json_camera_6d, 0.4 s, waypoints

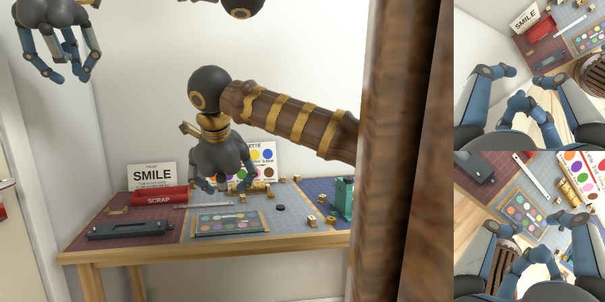R -9 94 625, 7 71 70, 99 -10 0, 55, tips 0 -32 179, 60 0 179, 0 42 179, 26 0 113. L -361 -176 570, -5 80 60, 96 -12 24, 30, tips 0 22 179, 50 0 179, 0 -27 179, 26 0 114. Camera 402, -6 -97 -25
{"right": {"position": [-0.009, 0.094, 0.625], "rotation": [-0.071, -0.692, 0.718, 0.995, -0.100, 0.003], "gripper": 0.055, "thumb": [0.000, -0.032, 0.179], "index": [0.060, 0.000, 0.179], "middle": [0.000, 0.042, 0.179], "ring": [0.026, 0.000, 0.113]}, "left": {"position": [-0.361, -0.176, 0.570], "rotation": [-0.265, -0.585, 0.766, 0.963, -0.120, 0.241], "gripper": 0.030, "thumb": [0.000, 0.022, 0.179], "index": [0.050, 0.000, 0.179], "middle": [0.000, -0.027, 0.179], "ring": [0.026, 0.000, 0.114]}}

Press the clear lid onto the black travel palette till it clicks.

{"done": true}
